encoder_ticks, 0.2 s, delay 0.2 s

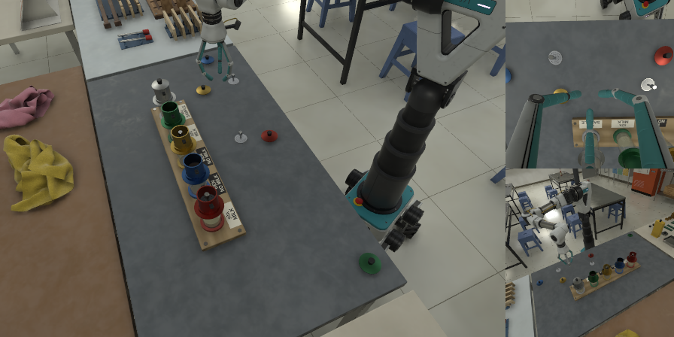R joints 110 100 -113 114 84 -87 -22, 363 -602 131, 1 0 -100, 81 59 0, 39, tips 0 -26 200, 23 13 200, -22 13 200. Torso joints 403. Base. Camera 998 184 860, -44 -44 -78, -69 73 -2
3295,3187,759,3341,3009,1063,1802,39,0,-26,200,23,13,200,-22,13,200,403,0,0,2048

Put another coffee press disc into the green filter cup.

3266,3339,741,3358,2952,1096,1681,39,0,-25,200,23,13,200,-22,13,200,403,0,0,2048
